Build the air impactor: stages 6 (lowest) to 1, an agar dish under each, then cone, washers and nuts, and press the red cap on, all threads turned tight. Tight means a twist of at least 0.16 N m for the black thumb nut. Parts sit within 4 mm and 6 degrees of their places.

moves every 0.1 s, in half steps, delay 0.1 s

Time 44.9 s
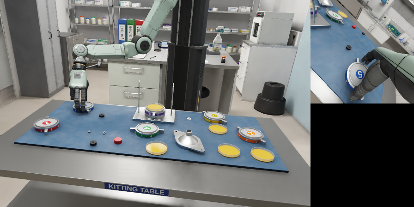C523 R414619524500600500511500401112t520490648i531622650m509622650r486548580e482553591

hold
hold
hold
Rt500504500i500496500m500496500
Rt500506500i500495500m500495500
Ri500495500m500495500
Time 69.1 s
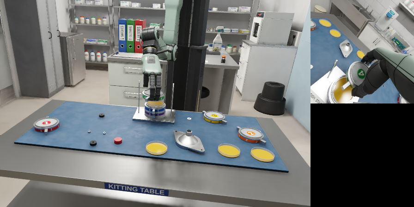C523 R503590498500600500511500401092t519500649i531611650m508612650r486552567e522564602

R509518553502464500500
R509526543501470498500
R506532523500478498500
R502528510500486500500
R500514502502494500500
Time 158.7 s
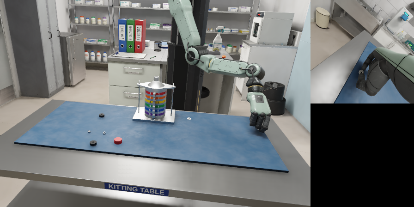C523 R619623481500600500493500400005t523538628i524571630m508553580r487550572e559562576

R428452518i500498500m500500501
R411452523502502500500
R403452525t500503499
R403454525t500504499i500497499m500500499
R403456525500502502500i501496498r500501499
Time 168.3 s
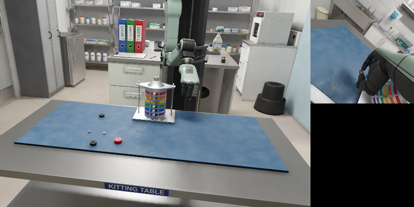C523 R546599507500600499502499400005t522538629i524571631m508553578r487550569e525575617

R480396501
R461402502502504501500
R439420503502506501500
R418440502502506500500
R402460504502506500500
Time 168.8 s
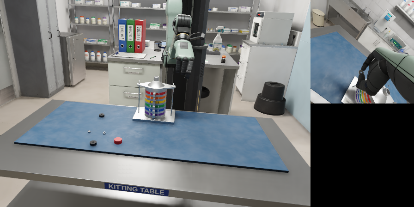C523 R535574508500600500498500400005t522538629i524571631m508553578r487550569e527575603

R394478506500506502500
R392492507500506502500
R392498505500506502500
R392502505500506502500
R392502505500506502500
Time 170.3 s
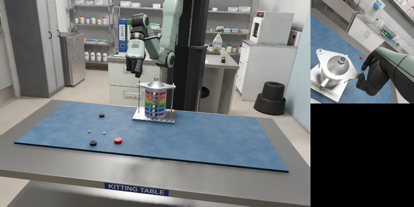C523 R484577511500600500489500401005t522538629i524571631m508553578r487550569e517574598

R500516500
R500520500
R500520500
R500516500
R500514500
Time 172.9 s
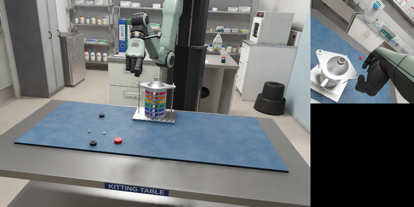C523 R484576511500600500489500401013t522534629i523579631m508552589r487549579e517574597

hold
hold
hold
Rt500497505i499505507m500500505
Rt500485516i500519517m499503524
Rt501468520i501535518m498527549
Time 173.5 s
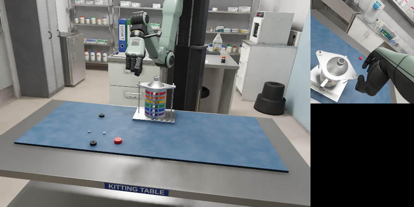C523 R484575511500600500489500401016t522532631i523582635m508552593r487549579e516573597

Rt499461514i504538510m500564553
Rt499469503i506522502m501562534
Rt497484498i507508500m502542512
Rt498494498i505503499m501521500
hold
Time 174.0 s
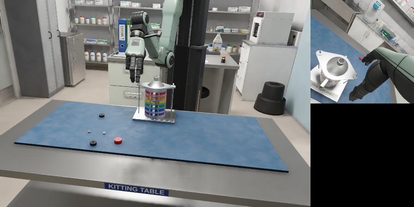C523 R484575511500600500489500401111t520489648i529621651m508618651r487549579e516573597

hold
R500482498t500506502i500496501m500499500
R496466493t500510501i500492501m500494500
R486466477t500512501i500489501m500491500
R477476456t500511500i500490500m500489500
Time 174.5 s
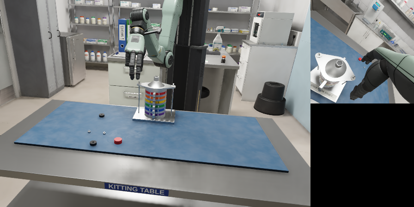C523 R483570509500600500489500401106t520495649i531619650m508622650r487549579e515573594

R466506438t500509500i500490500m500489500
R459534426t500510500i500490500m500489500
R458546422t500511500i500489500m500489500
R457550420498498500500t500511500i500489500m500489500
R457552420t500510500i500489500m500489500
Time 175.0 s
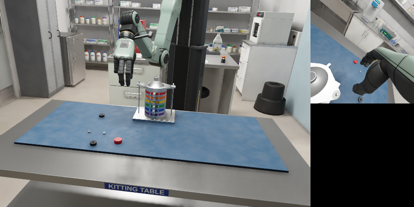C523 R473576491500600501489501401073t520511649i531602650m508604650r487549579e508569582

R457552420t500509500i500489500m500489500
R457552418t500509500i500489500m500489500
R455552419t500508500i500489500m500489500
R458550422t500509500i500494500m500495500
R458550424496498501500t500503500i500496500m500495500
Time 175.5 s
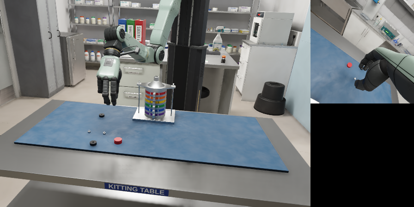C523 R461590468501600502490502401042t520525649i531585650m508587650r487549579e500562569

R461546429t500504500m501496500
R463542437t500502499i500498499m500498499
R469538442t500502500i500500499m500498500
R473534449
R476532453i500501500
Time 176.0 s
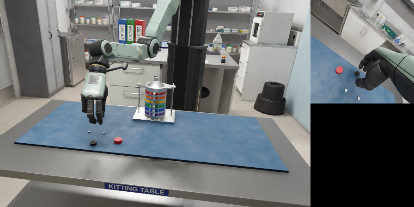C523 R451602450501600501491501400034t520529649i531582649m508583650r487549579e492551556

R478532460i500500501
R485534475
R493532487
hold
R500504500
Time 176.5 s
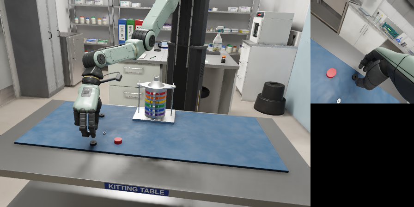C523 R447610443501600500491501400034t520530649i531583650m508583650r487549579e487541547

hold
hold
R500514500
R500528500
R500540500
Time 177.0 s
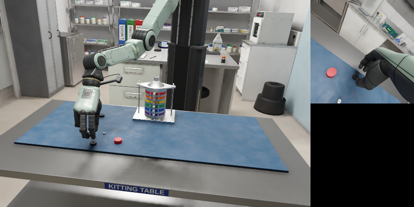C523 R447613443500600500491500400034t520530649i531583650m508583650r487549579e487540547

R500542500
R500534500
R500524500
R500512500
hold
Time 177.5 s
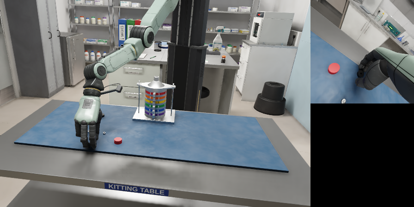C523 R447622443500600500491500400034t520530649i531583650m508583650r487549579e485536544

R500500500
hold
Rt500503500i500497500m500498500
Rt500506500i500494500m500495500
Rt500506500i500494500m500495500
Rt500506500i500494500m500495500
Rt500505500i500494500m500495500
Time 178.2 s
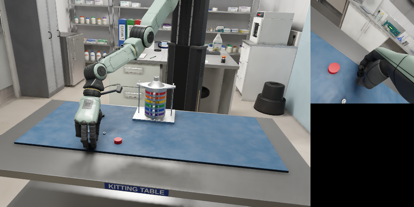C523 R447622443500600500491500400025t520534649i531578650m508578650r487549579e485536543

Rt500505500i500494500m500495500
Rt500501499i500498499m500494499
Rt500506498i499497499m500498499
Rt501512497i499495498m500497498r500500497
Rt501517496i499493498m500496498r500500496
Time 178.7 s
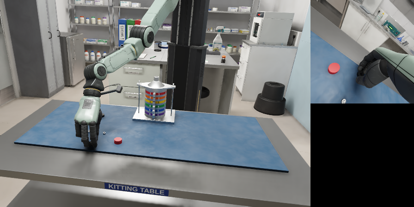C523 R447622443500600500491500400019t520535649i531573650m508574650r487549579e485536543

Rt501515496m500495498
Ri499492498m500494498r500500497
Rr500500497
Rr500500497
Rr500501497
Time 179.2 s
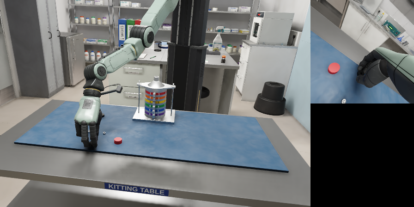C523 R447622443500600500491500400017t520538649i532573651m508575650r487549574e485536543

Ri498492497r500501497
R500490500e500488498
R500476500r500501497e500472498
R500460500e500462500
R500450502e501462504
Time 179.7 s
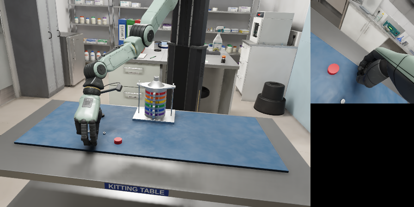C523 R447619443500600500491500400017t520538649i531573650m508574650r487550570e485533543

R500444502r500501498e503464505
R500448500e500460502
R500458500e500456498
R500464500e497454497
R500472500e496448493
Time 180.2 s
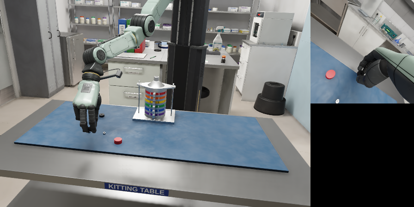C523 R447605443500600500491500400017t520538649i531573650m508574650r487551567e486523544

R500486500
hold
hold
hold
hold
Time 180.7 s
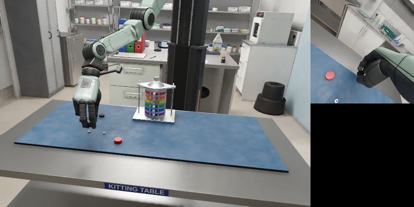C523 R447602443500600500491500400017t520538649i531573650m508574650r487551567e485516543

R510492508500498500500
R519484518
R527482524
R534478529500500502500
R539478531
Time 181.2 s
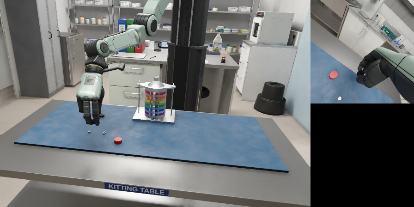C523 R450599446500600500492500400017t520538649i531573650m508574650r487551567e490525550

R541478533
R547474538
R553470544
R560466549
R567464553501502498500
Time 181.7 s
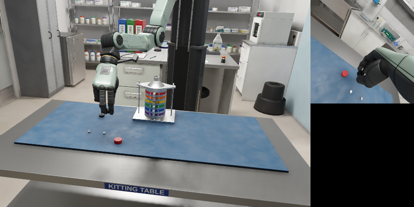C523 R462592456499600500491499400017t520538649i531573650m508574650r487551567e500539563

R570462557
R571460558
R573460560
R573460560
R572460558
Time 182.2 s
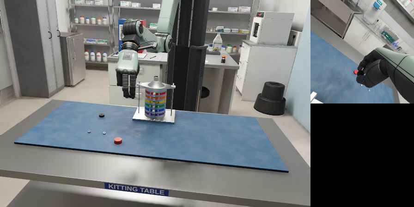C523 R481581472499600499490499400017t520538649i531573650m508574650r487551567e512548579

R572460558
R573460560502500500500
R573460560502502500500
R575458559
R574458558
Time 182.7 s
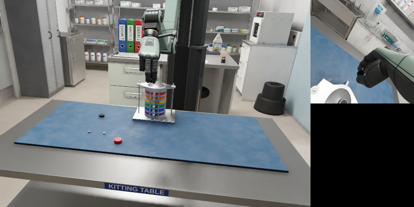C523 R501570489499600499489499401017t520538649i531573650m508574650r487551567e521553593

R572466556
R570476557
R560500549
R544532536
R528548522m500493497
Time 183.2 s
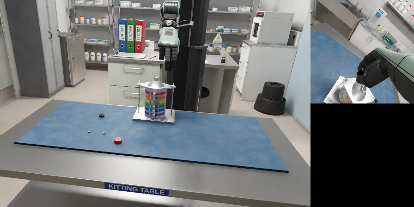C523 R520562504499600499489499401017t520538649i531573650m508574650r487551567e525555605

R513544509
R502530501
R500512500
hold
hold
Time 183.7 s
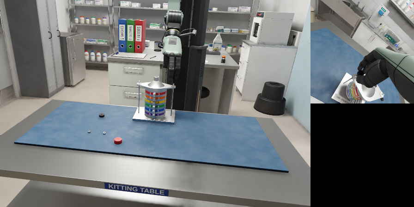C523 R524572507499600500489500401017t520538649i531573650m508574650r487551567e526555613

R502510500500502500500
R501520498
R502522500
R502520500
R500516500
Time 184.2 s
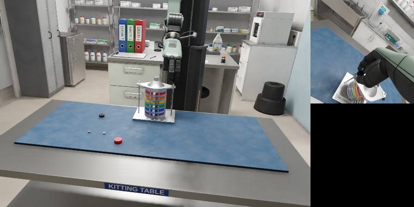C523 R524575507500600500488500401017t520538649i531573650m508574650r487551567e526555615

R500514500
R500512500
R500512500
R500508500
hold
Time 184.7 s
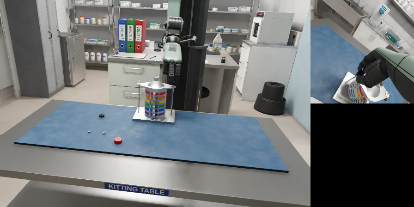C523 R524579507500600500488500401017t520538649i531573650m508574650r487551567e526555616

hold
R500500498t501507498i499496499m500497498
R499498494t500499500i500499500m500499500
R499498490i500501500m500501500
R499498488
R499498488t500502499i500502500m500502500
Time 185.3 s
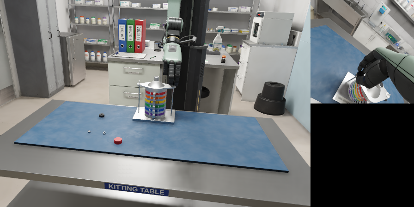C523 R524579506500600500488500401020t520534649i531573650m509574650r487551567e526555615

R499496488t500503499i500502500m500502500
R499496486t500501499i500506500m500505500r500500501
R500498485t500499499i500509500m500508500r500498506
R513498478t500497498i500511500m500511500r500497508
R525498469t501497498i500510500m500509500r500497508
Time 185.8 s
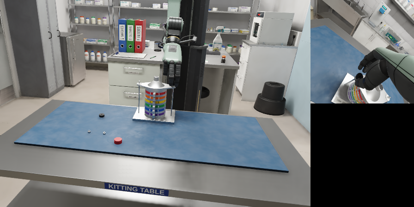C523 R524579504500600501488500401035t519525650i531579650m509579649r487551569e526555613

R516498459r500499507
R499498455t500503499
R477500465t498505499
R460500481t496506499r500500501
R456500505t493504500r500500501
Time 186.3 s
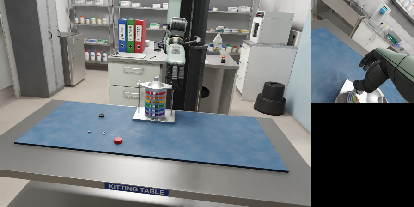C523 R526579494500600501488501401048t525521648i531589650m509588650r487548579e526555604

R461500526t493500500
R483500539t495497501
R506498542t497494501
R528500530500500500500t500495501
R540502512t502495501
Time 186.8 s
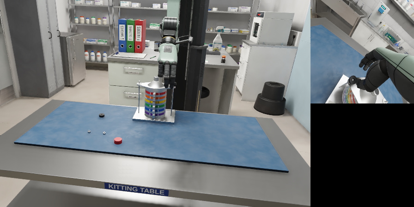C523 R520579501500600500488500401043t515527647i531589650m509588650r487548580e526555610

R538502488t504497501
R529502470t505500501
R510500458t505504501
R489502457t504507500
R469500469t500508500
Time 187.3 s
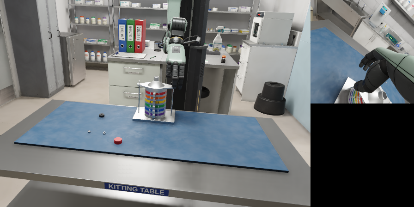C523 R528579498500600500488500401053t521517649i531589650m509588650r487548580e526555607

R456500488t496507499
R456500513t492504499
R470500535t493500500
R494500543t495495500
R516500539t498493501
